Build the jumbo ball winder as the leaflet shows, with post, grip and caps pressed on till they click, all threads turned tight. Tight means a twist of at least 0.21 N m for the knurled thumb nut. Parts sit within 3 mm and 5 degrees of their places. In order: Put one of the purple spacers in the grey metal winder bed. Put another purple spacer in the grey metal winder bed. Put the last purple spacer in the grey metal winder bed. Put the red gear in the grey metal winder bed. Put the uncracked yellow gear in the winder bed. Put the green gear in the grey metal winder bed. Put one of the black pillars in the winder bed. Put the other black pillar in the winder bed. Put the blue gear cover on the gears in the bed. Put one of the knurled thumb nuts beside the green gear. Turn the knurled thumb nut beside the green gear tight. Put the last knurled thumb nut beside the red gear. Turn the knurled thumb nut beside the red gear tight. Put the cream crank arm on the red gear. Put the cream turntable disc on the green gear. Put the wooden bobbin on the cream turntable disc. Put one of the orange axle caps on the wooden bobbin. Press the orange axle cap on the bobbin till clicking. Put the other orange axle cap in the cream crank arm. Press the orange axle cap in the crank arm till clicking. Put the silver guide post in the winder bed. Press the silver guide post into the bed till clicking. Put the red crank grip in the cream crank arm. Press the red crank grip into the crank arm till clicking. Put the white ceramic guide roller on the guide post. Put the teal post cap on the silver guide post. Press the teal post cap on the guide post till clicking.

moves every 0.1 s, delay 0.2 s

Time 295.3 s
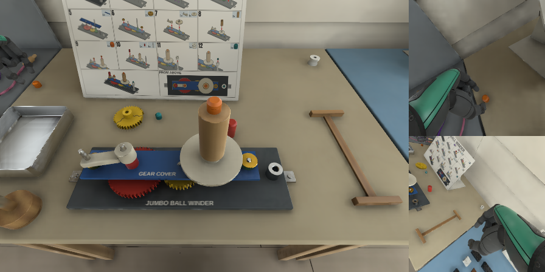C553 R608510299491599495454501589017t514524625i515569626m506544574r490540566l479539559e628524226 L375577362520598500501500400018t515476625i515430626m506457574r490460566l479461559e382535257 E500534

hold
hold
L504506500
L508512500
L507515500
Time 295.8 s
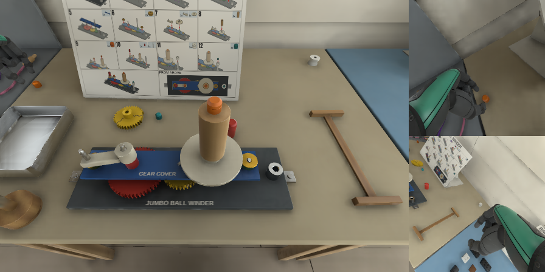C553 R612512300491599495456501590017t514524625i515569626m506544574r490540566l479539559e628524225 L375577362520598500501500400018t515476625i515430626m506457574r490460566l479461559e382535257 E500534

L502513500500499500500
L500510500
L500507500
hold
hold
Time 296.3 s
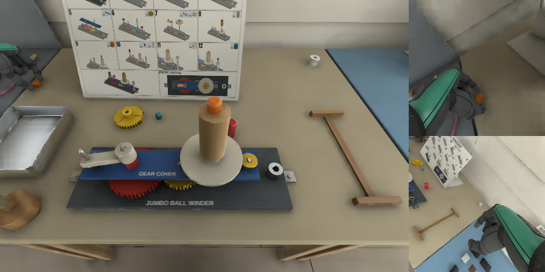C553 R612512300491599495456501590017t514524625i515569626m506544574r490540566l479539559e628524225 L377583362520598500501499400018t515476625i515430626m506457574r490460566l479461559e382537256 E500534

hold
Lt499494500i500507500
hold
Lt500494500i500507500
Lt500495500i500507500
Lt500495500i501507500
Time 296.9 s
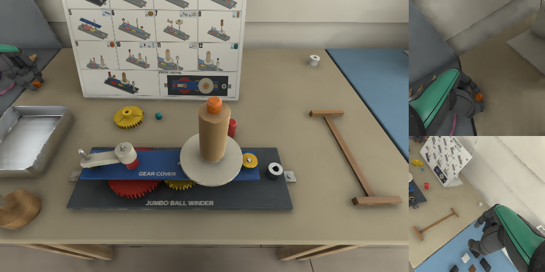C553 R612512300491599495456501590017t514524625i515569626m506544574r490540566l479539559e628524225 L377584362520598500501499400010t515471625i515436626m506457574r490460566l479461559e382538256 E500534

Lt500494499i501508499
Li501506498
Lt501491497i501509497m500500497r500500497l500499498
Ll501500497
R500499500 Li501508497m500500497r500500497l501500497
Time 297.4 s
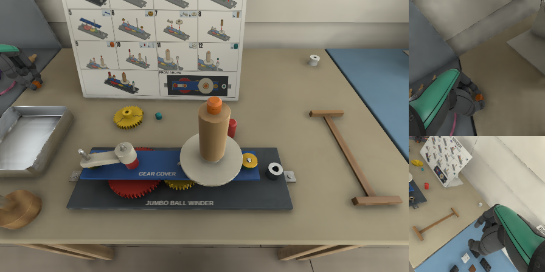C553 R612512300491599495456501590017t514524625i515569626m506544574r490540566l479539559e628524225 L377584362520598500501500400006t515469625i516440626m506457574r490460566l479461559e382538256 E500534

Lt501492498m500500497r500500497l501499498
Lm500500497r500500497l500500498
hold
Lm500500497r500499497l500500498
L500498500
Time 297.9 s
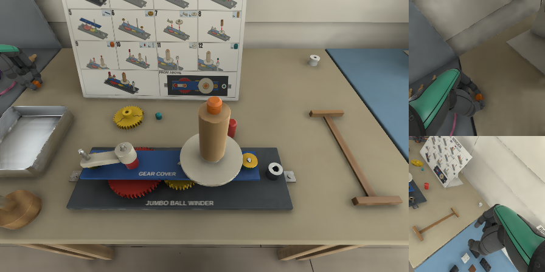C553 R612512300491599495456501590017t514524625i515569626m506544574r490540566l479539559e628524225 L377584362520598500501499400005t515468625i516440626m506456569r490460561l479461555e382538256 E500534

L500497500
L500494500m500499498r500499499l500499499
L501492499500501500500
L508487493500505500500
L517483486500509500500
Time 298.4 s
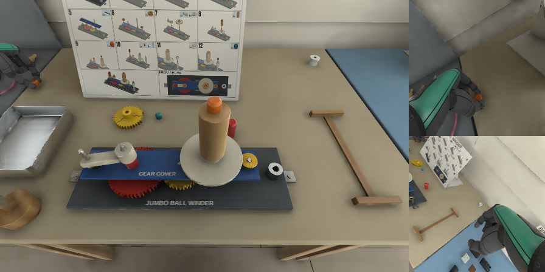C553 R612512300491599495456501590017t514524625i515569626m506544574r490540566l479539559e628524225 L377582362520598500501500400006t515468625i516440626m506455566r490459558l479460553e382537256 E500534

L525483480500514500500
L530486477500517500500
L532489475500519500500
L532490475500520499500
L532490474499520499500
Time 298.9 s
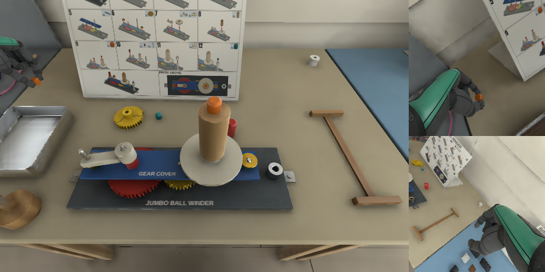C553 R612512300491599495456501590017t514524625i515569626m506544574r490540566l479539559e628524225 L387575354519598496481500402006t515468625i516440626m506455565r490459558l478460553e378536251 E500534

L532490475499520499500
L533490475499520499500
L532491475499520499500
L532490474500519500500e497495493
L533490474500519500500e498495496
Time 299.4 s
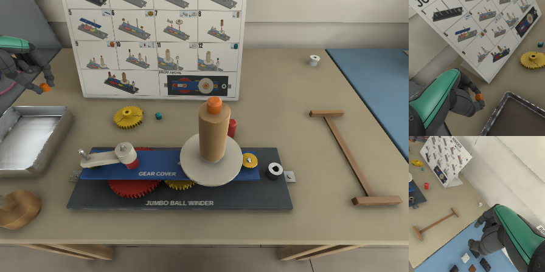C553 R612512300491599495456501590017t514524625i515569626m506544574r490540566l479539559e628524225 L404571342517598490449500414006t515468625i516440626m506455565r490459558l478460553e376535245 E500534

L533490474499520499500e499497497
L533490475499520499500
L532490476499520499500
L533490475499519499500
L533490475499519499500
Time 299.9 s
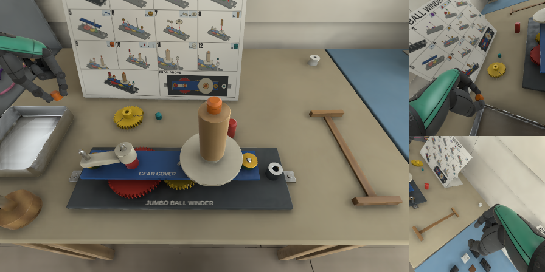C553 R612512300491599495456501590017t514524625i515569626m506544574r490540566l479539559e628524225 L420566329512598485424499435006t515468625i516440626m506455565r490459558l478460553e375533243 E500534

L533490474500519500500
L532490475500520500500
L532490475499520500500
L532490475499519499500
L533490475499519499500
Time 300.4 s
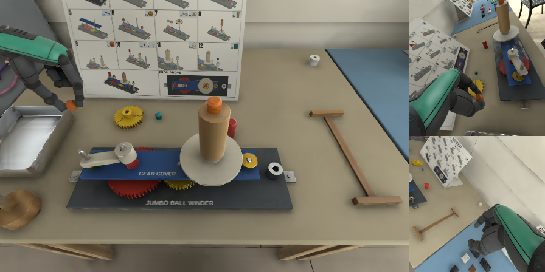C553 R612512300491599495456501590017t514524625i515569626m506544574r490540566l479539559e628524225 L434561317507598482408499461006t515468625i516440626m506455565r490459558l478460553e376533246 E500534

L533490474499519499500e507498515
L533490474500519500500
L532490474500519500500
L532491475500519500500
L531492475499519500500
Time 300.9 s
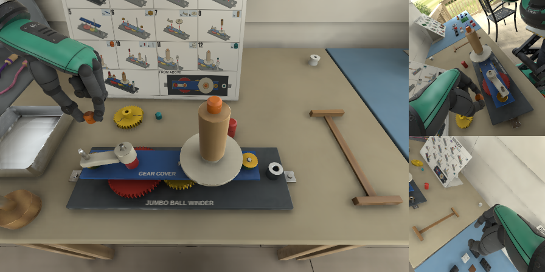C553 R612511300491599495456501590017t514524625i515569626m506544574r490540566l479539559e628524225 L452556303500598480400499497006t515468625i516440626m506455565r490459558l478460553e379533252 E500534

L529494477499517500500
L522499482499511499500
L514504489500506499500
L506505494
L502502498
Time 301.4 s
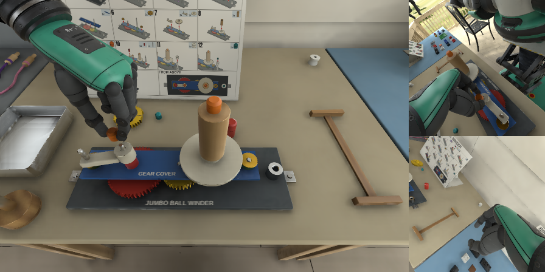C553 R612512300491599495456501590017t514524625i515569626m506544574r490540566l479539559e628524225 L466554293494598480403499524006t515468625i516440626m506455565r490459558l478460553e385534262 E500534

hold
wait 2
L499502500
L499504500t502492497i501507498m500500499r499499499l500499499
L499504500
L500503500
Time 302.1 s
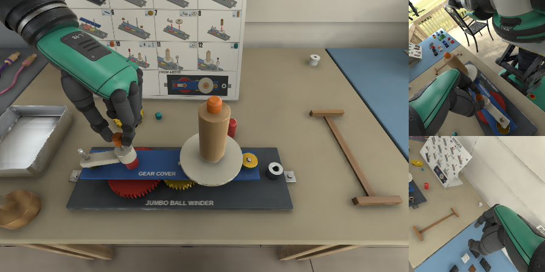C553 R612511300491599495456501590017t514524625i515569626m506544574r490540566l479539559e628524225 L467555292495598480403500525006t515468625i516440626m506455565r490459558l478460553e385535263 E500534

L500503499
L500504499
L500504500
L500503500
L500502500
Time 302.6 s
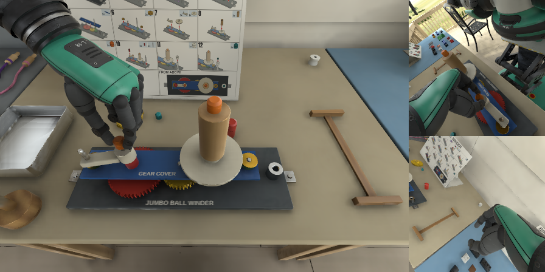C553 R612511300491599495456501590017t514524625i515569626m506544574r490540566l479539559e628524225 L467557292495598480403500525006t516468624i516440626m507455564r490458557l478459552e385535262 E500534

hold
hold
Lt499492498
hold
Lt500496499i501504499
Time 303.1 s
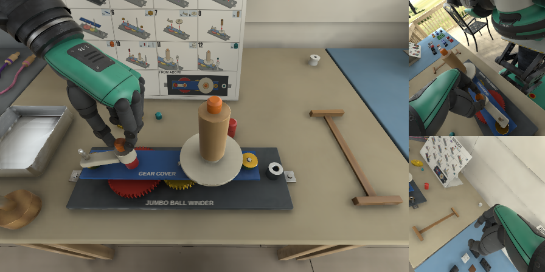C553 R612511300491599495456501590017t514524625i515569626m506544574r490540566l479539559e628524225 L467558292495598480403500525006t516468624i516440626m507455564r490458557l478459552e385536262 E500534

Lt501500500i500500501
Lt501501500i500499500
Lt500502500i499499500
Lt500502500i500498499
Lt500503500i499497500
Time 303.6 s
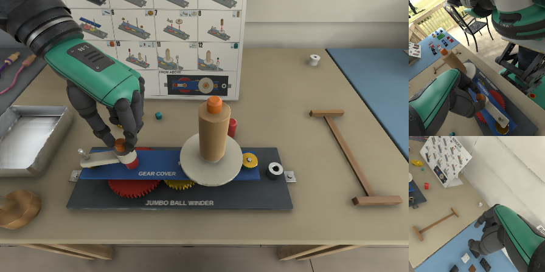C553 R612511300491599495456501590017t514524625i515569626m506544574r490540566l479539559e628524225 L467558292495598480403500525008t516469624i516439627m507455564r490458557l478459552e385536262 E500534

Lt500505500i500493499m500500502r500502502l500501501
Lt499503500m500503504r500501504l500500503
Lt499501500m500502505l501502505
Li500499500m500500503r500500503l501501503
L500495500m500500502l500500502
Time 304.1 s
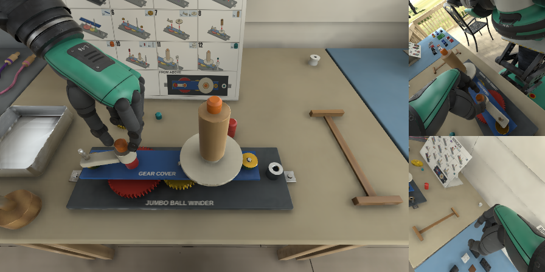C553 R612511300491599495456501590017t514524625i515569626m506544574r490540566l479539559e628524225 L467558292495598480403500525014t516474624i515434625m507455565r490459558l478459552e385536262 E500534

L500488501m500500502r500500502l500500502e501493502
L500486501t500496500i500504500m500500505r500501504l501501504
Ll501501503
Lt500496500i500504500
Lt500496500i500504500
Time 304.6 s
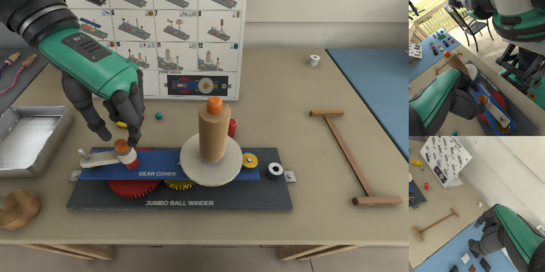C553 R612512300491599495456501590017t514524625i515569626m506544574r490540566l479539559e628524225 L467555293495598480403500525014t515473624i515432625m507457571r490459564l478460558e385534263 E500534

Li500504500
Lt499497500i500504500
Lt499497500i500505500
Lt500496500i501505500
Lt500496500i501505500
